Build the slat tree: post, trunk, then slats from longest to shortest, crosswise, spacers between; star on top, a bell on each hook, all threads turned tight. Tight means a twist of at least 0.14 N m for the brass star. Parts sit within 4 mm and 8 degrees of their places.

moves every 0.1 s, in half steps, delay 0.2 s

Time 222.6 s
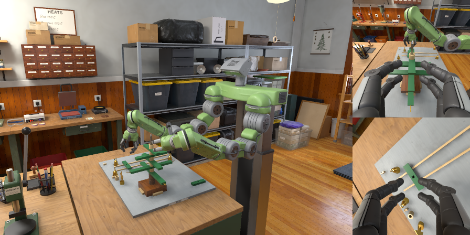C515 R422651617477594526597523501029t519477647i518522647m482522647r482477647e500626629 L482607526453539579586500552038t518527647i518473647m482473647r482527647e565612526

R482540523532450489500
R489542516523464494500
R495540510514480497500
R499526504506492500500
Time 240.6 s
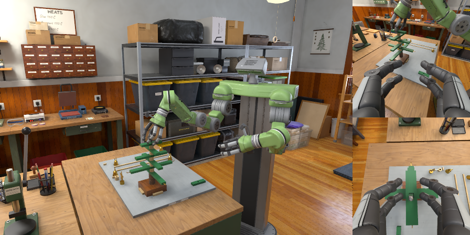C515 R465610551458587474448500586036t518474647i518526646m482526646r482474647e535598616 L559607517425539554558500581038t518527647i518473647m482473647r482527647e634613548

R522434516
R515454512
R506476506
hold
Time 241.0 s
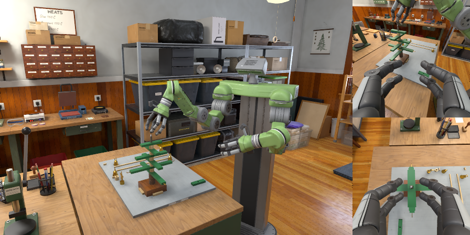C515 R470595554456586473448500586035t518475647i518525646m482525646r482475647e537588617 L559607517425539554558500581038t518527647i518473647m482473647r482527647e634613548

hold
hold
R503498503
B498495506
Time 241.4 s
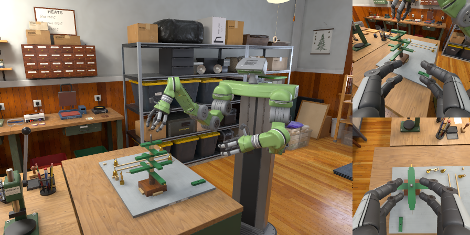C515 R470593554457586474448500586035t518475647i518525646m482525646r482475647e537587617 L559607517425539554558500581038t518527647i518473647m482473647r482527647e634613548

B494487516
B490477529
B487468539
B484459549
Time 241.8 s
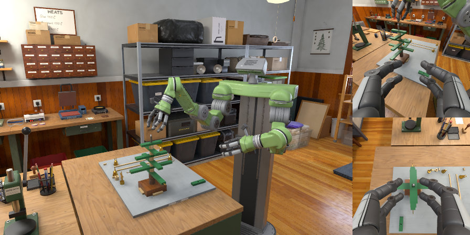C515 R473594551457586473446500584035t518475647i518525646m482525646r482475647e536587618 L562608517424539551556500583038t518527647i518473647m482473647r482527647e636613553

B481452558
R497500505 B479446566
Re497502492 B479441572
B478437577
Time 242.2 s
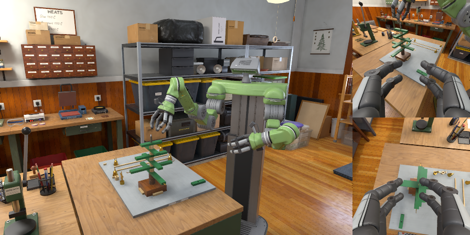C515 R480593545462586466433500575035t518475647i518525646m482525646r482475647e533587620 L573607525417539539542500591038t518527647i518473647m482473647r482527647e642613573

B477436579
B476435579
B477436577
B478438575
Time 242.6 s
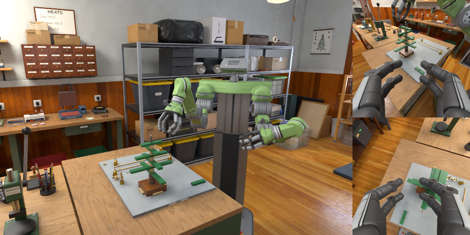C515 R491593537470586460420500560035t518475647i518525646m482525646r482475647e529588620 L587607535411539522523500597038t518527647i518473647m482473647r482527647e645613593

B479443569
B480449563
B483456555
B486463545
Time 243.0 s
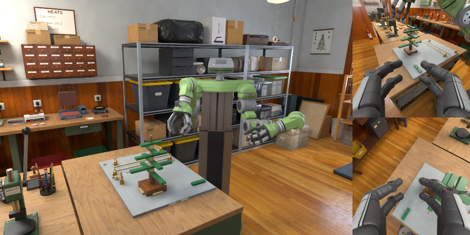C515 R505593532480586454409500541035t518475647i518525646m482525646r482475647e523588620 L598607551408539501501500600038t518527647i518473647m482473647r482527647e642613620

B489472534
B492481523
B496491512
hold
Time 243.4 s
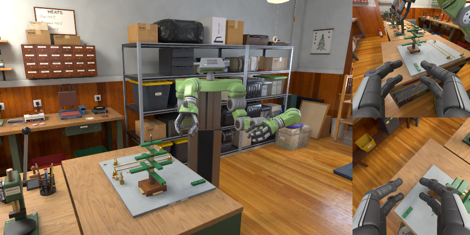C515 R514593529487586451404500527035t518475647i518525646m482525646r482475647e520588620 L604607562409540488486500599038t518527647i518473647m482473647r482527647e637613638

hold
hold
hold
hold
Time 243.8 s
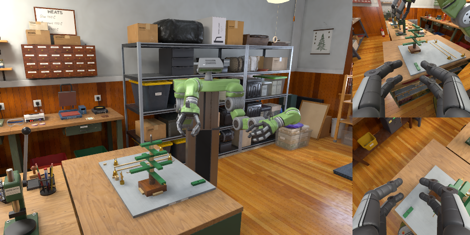C515 R516594529487586451403500525035t518475647i518525646m482525646r482475647e520588620 L605607563409539486485500599038t518527647i518473647m482473647r482527647e637613638

hold
hold
hold
hold
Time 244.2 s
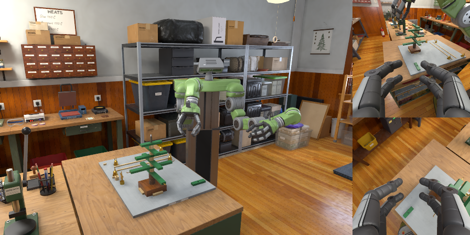C515 R516593529487586451403500525035t518475647i518525646m482525646r482475647e520588620 L605607563409539487485500599038t518527647i518473647m482473647r482527647e637613639

R480504496498498501500
R454510488497494499500
R427520478497490499500
R410524471496486499500
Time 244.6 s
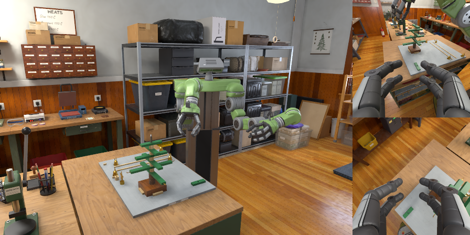C515 R513594528487586450403500524035t518475647i518525646m482525646r482475647e517589619 L605607563409539487485500599038t518527647i518473647m482473647r482527647e637613639

R401526468494486500500
R399526469494486500500
R400530473493486498500
R399532477493484498500e435516490
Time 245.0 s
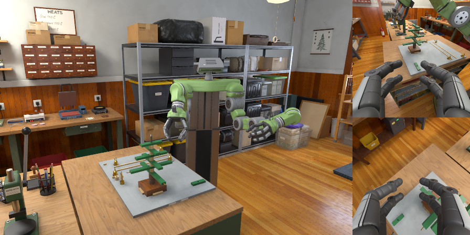C515 R494599521493585447401501515035t518475647i518525646m482525646r482475647e504591617 L605607563409539487485500599038t518527647i518473647m482473647r482527647e637613639

R400536485493484498500
R399540494491484499500
R400546504491484499500
R403548512493484498500
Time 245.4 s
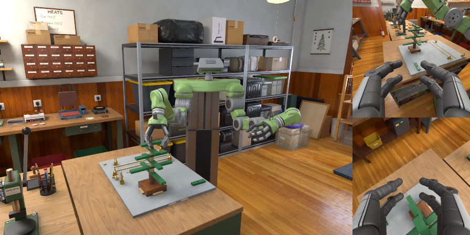C515 R473607516501583444400503503035t518475647i518525646m482525646r482475647e490594617 L605607563409539486485500599038t518527647i518473647m482473647r482527647e637613639

R408550521492484496500
R410552528492486496500
R414556538494486496500
R418552545494486496500
